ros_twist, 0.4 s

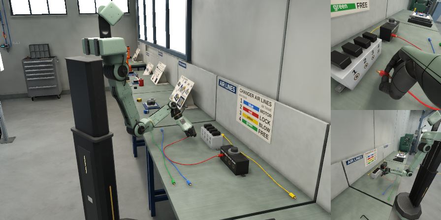R 593 -158 58, 43 -16 -89, -44 -90 -6, 1, tips 24 41 128, 24 68 132, 8 54 76, -14 52 67. Base. Camera -817 -1240 848, 68 66 -32, 69 -73 -3

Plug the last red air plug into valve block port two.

twist: {linear: {x: 0.008, y: -0.035, z: -0.064}, angular: {x: 0.01, y: 0.00, z: -0.17}}
gripper: {position: 0.000}
thumb: {thumb_x: 0.000, thumb_y: 0.000, thumb_z: 0.000}
index: {index_x: 0.000, index_y: 0.000, index_z: 0.000}
middle: {middle_x: 0.000, middle_y: 0.000, middle_z: 0.000}
ring: {ring_x: 0.000, ring_y: 0.000, ring_z: 0.000}
cmd_vel: {linear: {x: 0.000, y: 0.000}, angular: {z: 0.000}}
